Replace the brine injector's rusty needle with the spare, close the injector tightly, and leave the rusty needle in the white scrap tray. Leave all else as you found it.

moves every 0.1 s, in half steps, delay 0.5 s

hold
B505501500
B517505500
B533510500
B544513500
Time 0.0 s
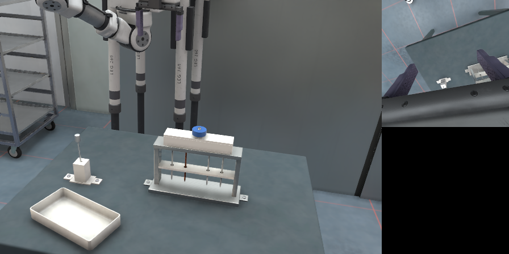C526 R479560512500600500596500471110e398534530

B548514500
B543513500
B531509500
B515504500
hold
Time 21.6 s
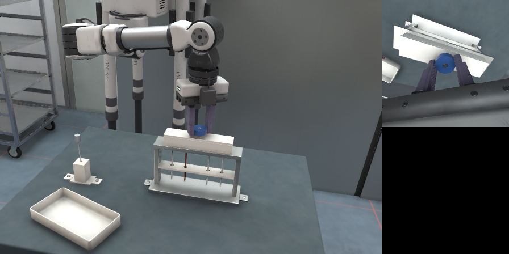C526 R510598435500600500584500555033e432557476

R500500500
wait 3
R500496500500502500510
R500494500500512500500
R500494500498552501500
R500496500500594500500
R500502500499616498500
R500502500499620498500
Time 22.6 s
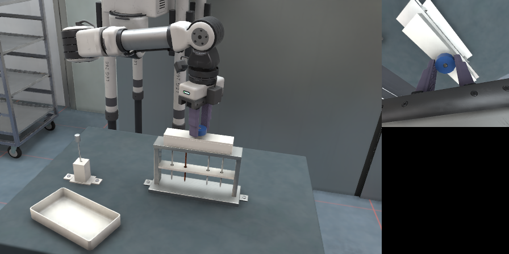C526 R510598435500600501563500578033e433558476

R501502502501620497500
R500502500502620499500
R500502500502620499500
R500502500499620498500
R498500501499620498500
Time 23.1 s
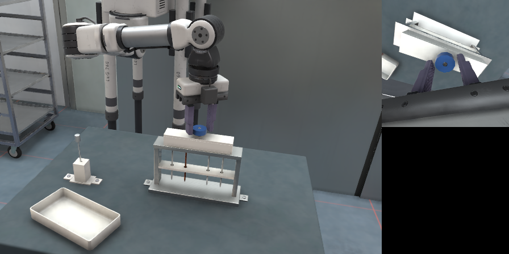C526 R510598434500600499598500519043e432555477

R500500500500620500500
R500502500502620499500
R500502500501620497500
R500500500499620498500
R500500500500620500500
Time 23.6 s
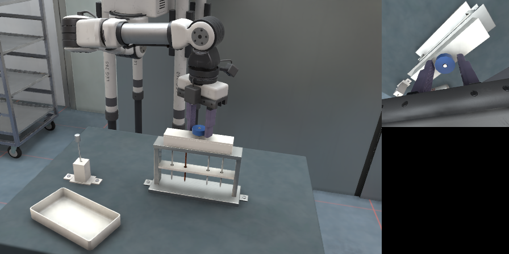C526 R510598435500600500560500420043e432550478

R500500500500620500500e501490504
R500500500499620498500e499504498
R500500500499620498500
R500500500502620499500e500500500
R500498500502620499500e500502500
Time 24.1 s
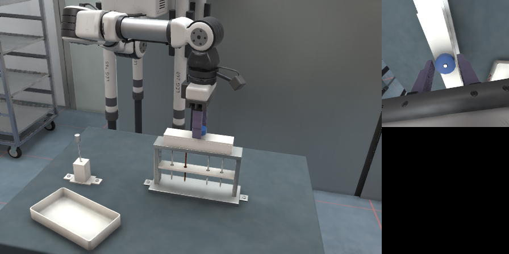C526 R510599435500600500454500411043e432545480

R500500500499620498500
R500500500500620500500e498502501
R500500500502620499500e499506498
R500502500501620497500
R500500500500620500500
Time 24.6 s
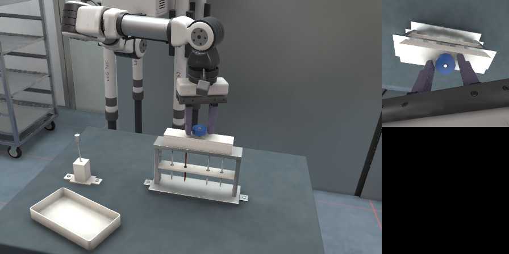C526 R510599435500600500400500502043e432545480

R500498500500620500500
R500500500500612500485e505482507
R500500500499568498500
R500500500499514498500
R500500500500452500500
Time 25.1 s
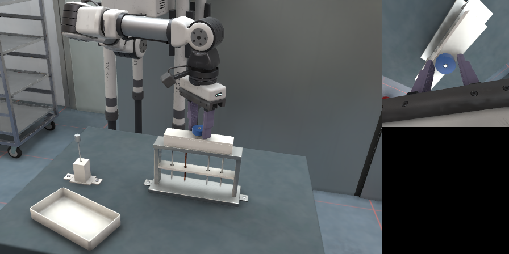C526 R510599435500600500458500591043e433542481

R500500500501404502500
R500500500501384502500
R500500500498380501494
R500500500498380501500
R500500500499380503500
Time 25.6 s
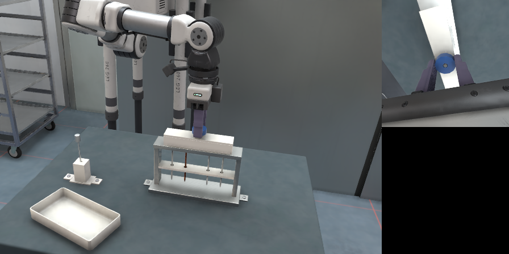C526 R510599435500600500514500599032e433541482

R500500500498380501500
R500500500498380501500
R500500500498380501500
R500500500498378501500
R500500500498378501500
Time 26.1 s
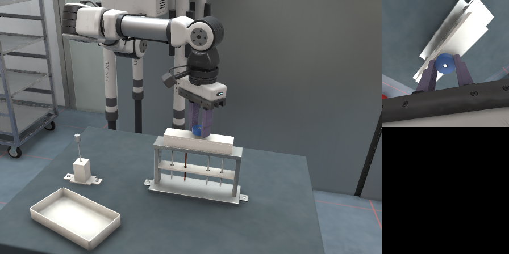C526 R510599435500600500420500560031e432547479

R500500500498380501500
R500500500498380501500
R500500500498380501500
R500500500498380501500
R500500500498380501500
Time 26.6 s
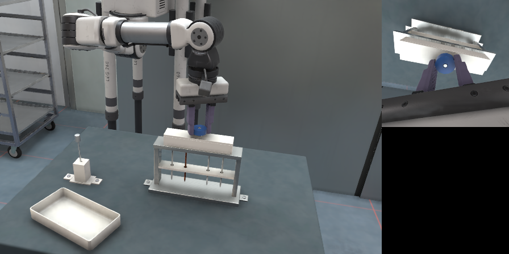C526 R510599435500600501412500453031e432552478

R500500500498380501500
R500500500498380501500
R500500500497380499500e496496501
R500500500497380499500
R500500500497380499500
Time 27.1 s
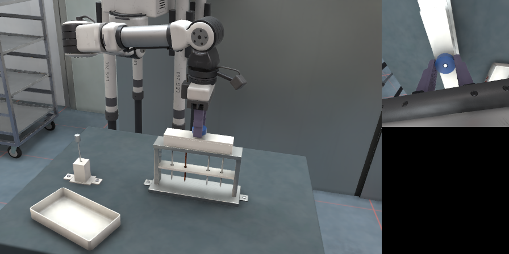C526 R510598435500600501503501400031e432556477

R500500500497380499500
R500498500497380499500
R500496500497380499500e494480506
R500494500497380499500
R500492500497388499500
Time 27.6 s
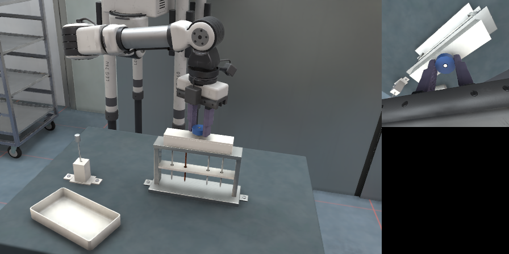C526 R510598435499600501591501459031e433557476

R500492500499428498500
hold
R500492500499496498500
hold
R500498500500500500500
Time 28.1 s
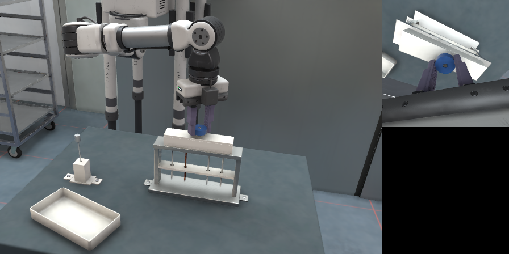C526 R510598435499600500578500563031e433556476

hold
hold
hold
R500500500
hold
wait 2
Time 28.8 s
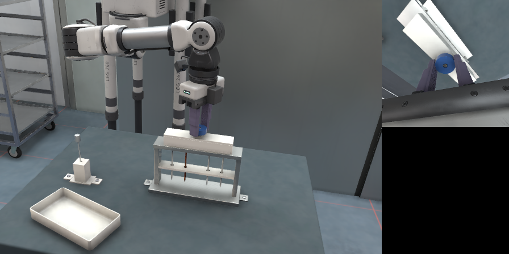C526 R510598435499600500562500578031e433557476

R500500500500500500511
R500496500500502500500
R500494500499512498500
R500494500499552498500
R500500500499596498500
R500502500500616500500
R500502500502620499500
R500500500501620497500
R500502500499620498500
R500502500500620500500
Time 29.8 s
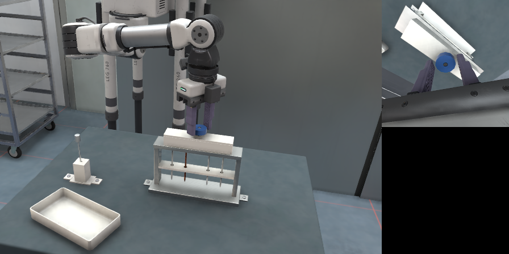C526 R510597435500600500587500550042e432555477

R501500502502620499500
R500502500499620498500
R500502500499620498500
R500500500502620499500
R500500500502620499500
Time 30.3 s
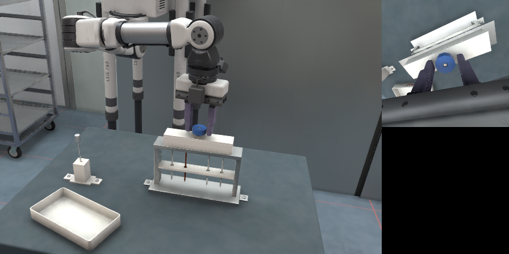C526 R510598435500600500583500444042e432551478

R500500500500620500500
R500500500499620498500e498498501
R500500500499620498500
R500502500500620500500
R500500500500620500500e499506498
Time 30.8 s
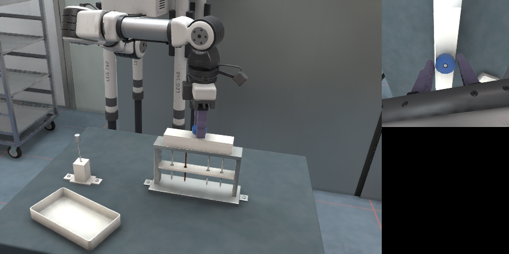C526 R510598435500600501486500401042e433546480

R500500500499620498500
R497502499501620497500e497504499
R500498500502620499500e500502500
R500498500500620500500
R500500500500620500500e500500500
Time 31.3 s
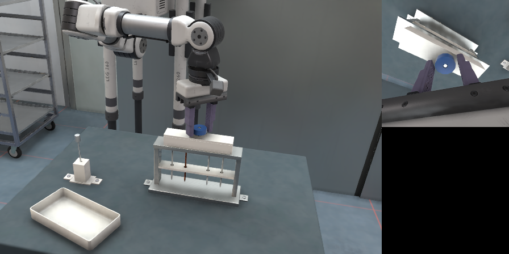C526 R510598435500600500405500469042e433544480

R500500500499620498500e499510496
R500502500501620497500
R500500500502620499500
R500498500500612500485
R500500500500568500500
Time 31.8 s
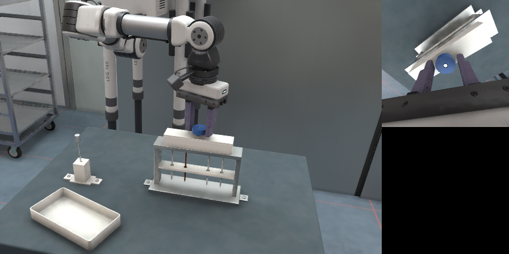C526 R510598435500600500431500572042e432544480

R500500500500514500500
R500500500500452500500
R500500500500404500500
R500500500500382500500
R500500500500380500491
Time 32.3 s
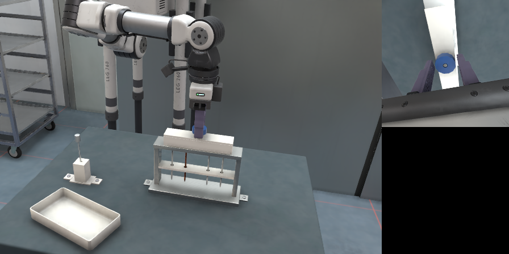C526 R510598435499600500520500598038e433541481

R500500500499380503500
R500500500499380503500
R500500500499380503500
R500500500498380501500
R500500500500380500500
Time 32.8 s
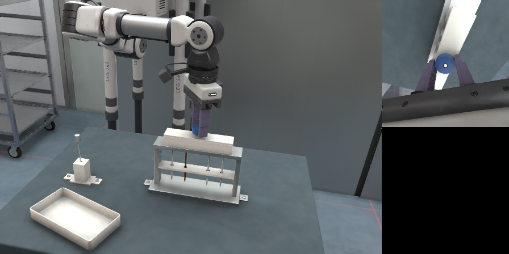C526 R510598435500600500443500582033e432546480

R500500500501380502500
R500500500499380503500
R500500500498380501500e498522494
R500500500500380500500
R500502500501380502500
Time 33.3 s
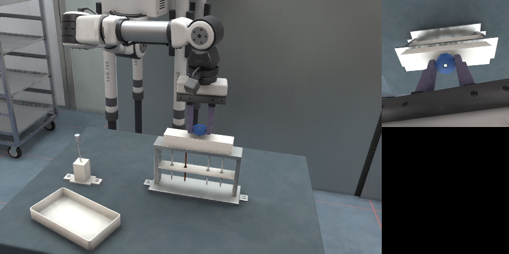C526 R510598435500600500401500485033e432551478

R500500500501380502500
R500500500500380500500
R500500500500380500500e498502501
R500500500498380501500e499490503
R500500500498380501500
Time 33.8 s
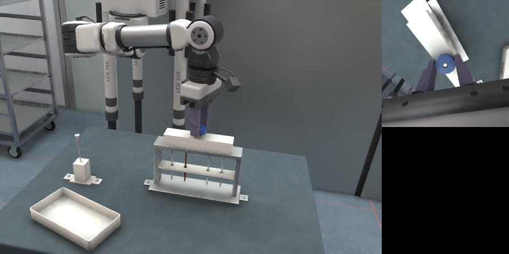C526 R510598435500600500470500405033e432556477

R500500500501380502500
R500500500501380502500
R500500500500380500500e498500501
R500498500498380501500e499486503
R500496500498380501500
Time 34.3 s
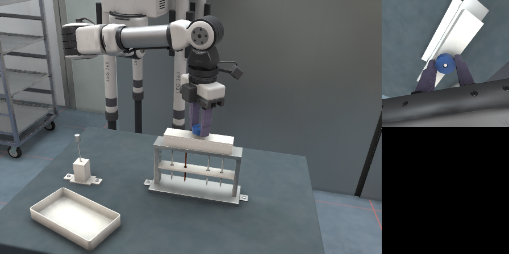C526 R510598435500600500573500431033e432556477

R500494500501380502500
R500496500501388502500
R500498500498430501500
R500500500500474500500
hold
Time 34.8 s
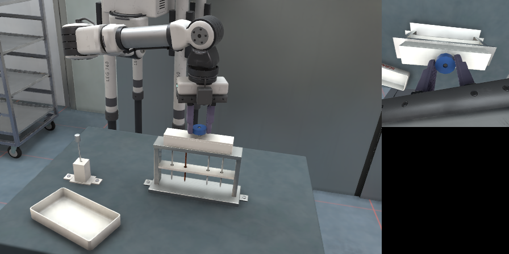C526 R510598435500600500594500535033e432556477

R500500500500500500500
R500496500
R500480500500508500500
R503464503500516500500
R514458510500520500500
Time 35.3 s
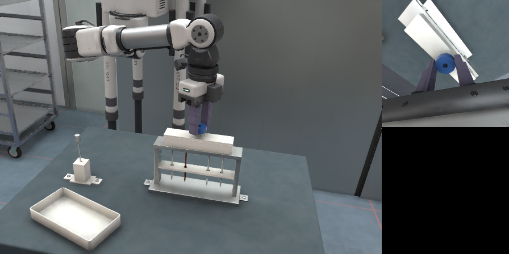C526 R510597435500600500562500578033e433558476

R529466521500524500500
R548492534500530500500
R560518542500534500500
R562540544500536500500
R557552541501536497500
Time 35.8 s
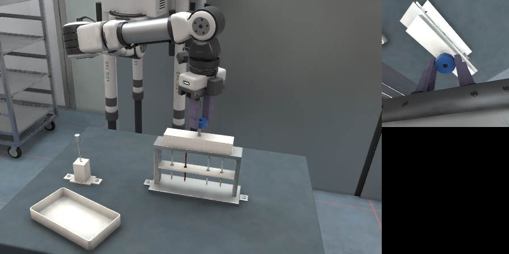C526 R511591435500600500569500572033e434554477

R552560539501536497500
R546566533500536500500
R540574528500536500500
R535578526499536498500
R531580521499536498500
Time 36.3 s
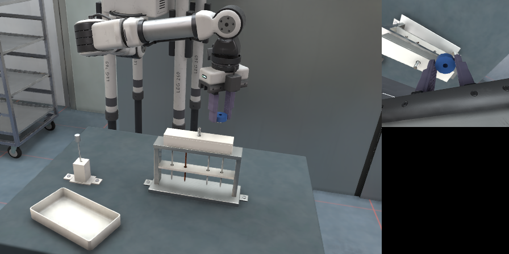C526 R526597446500600500588500547033e443555475

R525582517500536500500
R517584511502536499500
R512584509502536499500
R508576504500532500500
R505562502499526498500
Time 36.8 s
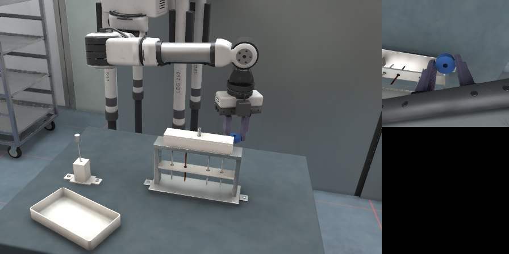C526 R536616454500600500599500515033e449562474

R503544501499514498500
R501528502
R500512500
R500506500500500500500
hold
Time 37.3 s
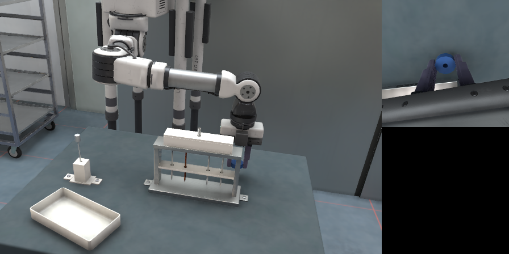C526 R539637456500600500599500484033e451572473

hold
R500500500
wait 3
R500502500500500500523
hold
hold
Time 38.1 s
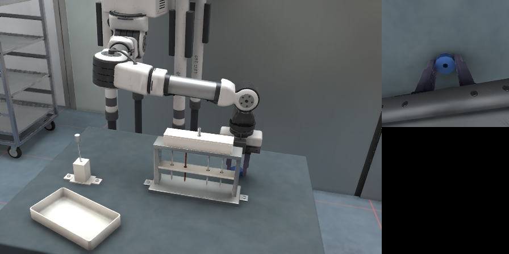C526 R539640456500600500598500482033e451574472

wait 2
R500498500
R500492500
R500474500
R500452500500510500500
R497426499500534500500
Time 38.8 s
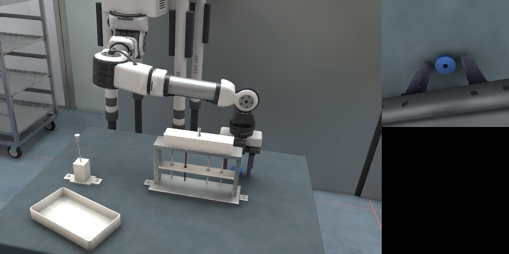C526 R539641456500600500598500482056e451574472

R492410496500552500500
R491402493500560500500
R486402490500562500500
R480406486500562500500
R472410480500562500500
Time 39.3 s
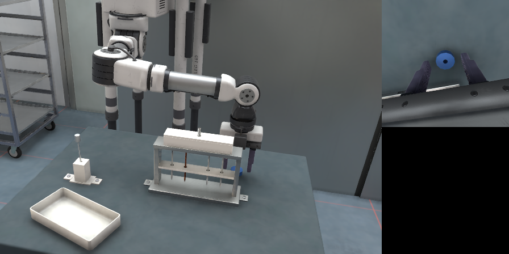C526 R539633456500600500597500476056e451569473

R463414475502562499500
R452422468502562499500
R443436459500562500500
R434456451500562500500
R425482446500562500500
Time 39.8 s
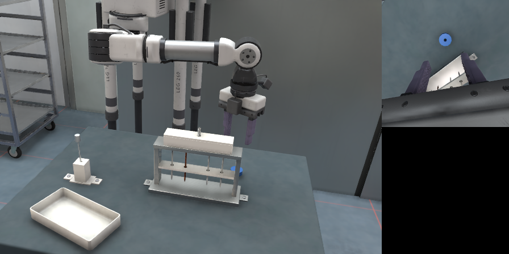C526 R535607453500600500569500428056e448554475

R429508449500560500500
R445536458500554500500
R465552472500542500500
R483552487500522500500
R495546498
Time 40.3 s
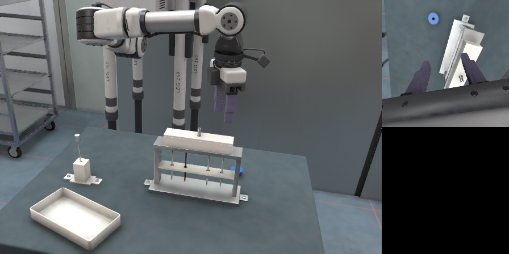C526 R521591442500600500518500402056e438546479

R500538500
R500526500500500500475
R500512500
hold
hold
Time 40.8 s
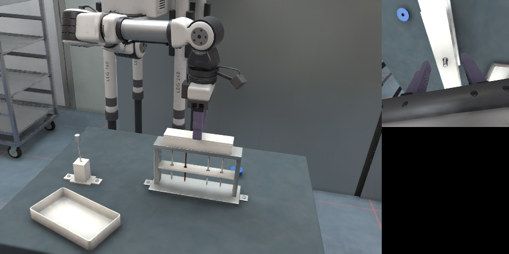C526 R510601434500600500481500402056e431550478

hold
hold
R500500500500500500493
hold
R500500500500500500504
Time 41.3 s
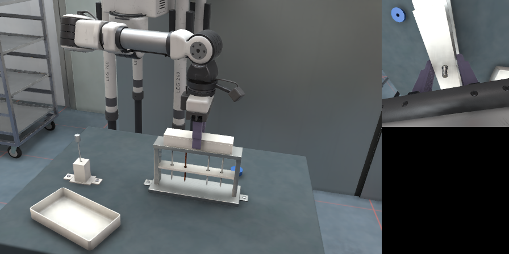C526 R510606435500600500481500402036e431552478

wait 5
R501478502
R501454502
R501434502
R501428502
R497438510
R493458522
R488496543
R484532557
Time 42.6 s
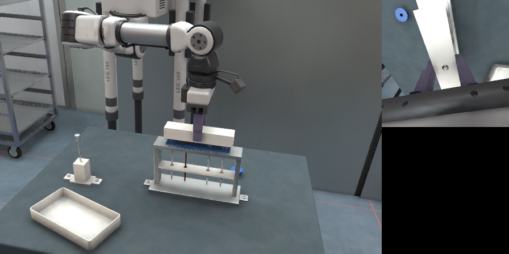C526 R510597435500600500481500402036e432548479

R482560562
R481574560
R484582557
R485588552
R487590547
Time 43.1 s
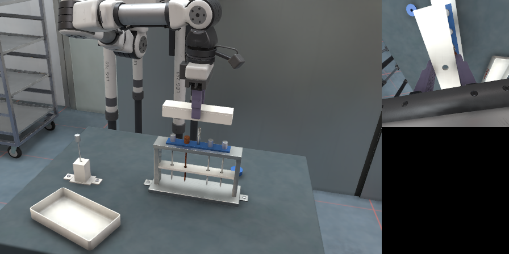C526 R507591443500600500481500402036e427544482

R487592541
R491594533
R492594526
R493580517
R497562510
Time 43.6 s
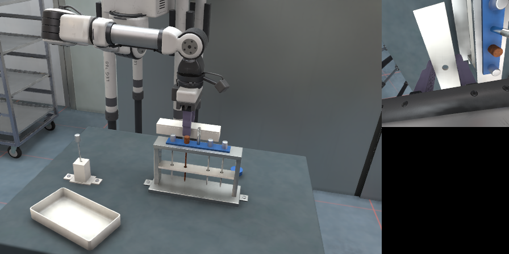C526 R503614458500600500481500402036e417551483

R499542504
R501528502
R500514500
hold
hold
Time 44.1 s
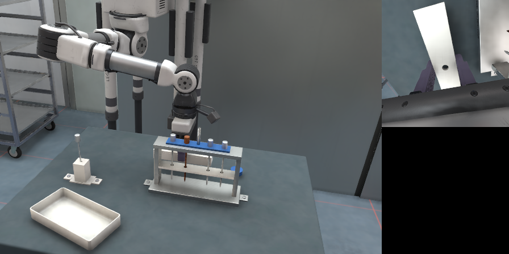C526 R501636464500600500481500402036e414561481

R500500500
hold
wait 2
R500502500500500500520
hold
hold
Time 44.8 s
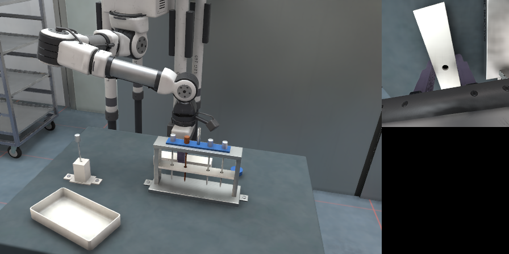C526 R501639465500600500481500402036e414562481

hold
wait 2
R499490498
R499466498
R499440498500500500478
R500414494
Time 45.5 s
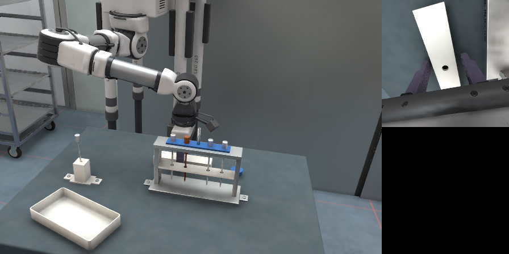C526 R501639465500600500481500402056e414563481

R503396484
R503392471
R502396459
R503404444
R505416430
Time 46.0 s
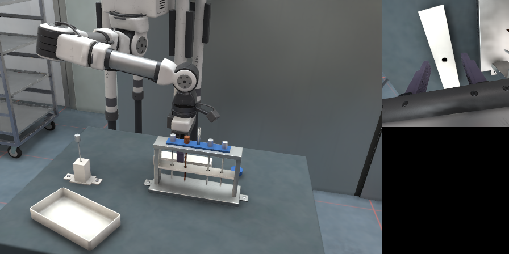C526 R501627464500600500481500402055e414557482

R506436415
R506464415
R504504433
R500536460
R500552481
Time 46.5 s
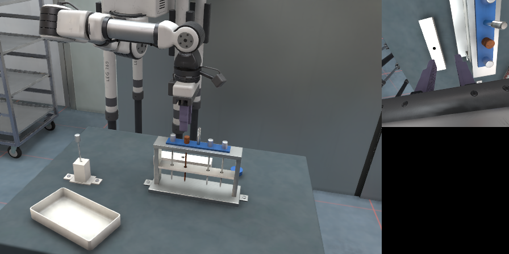C526 R502601451500600500481500402034e418546484

R500546494
R500526500
hold
hold
R500500500500500500466
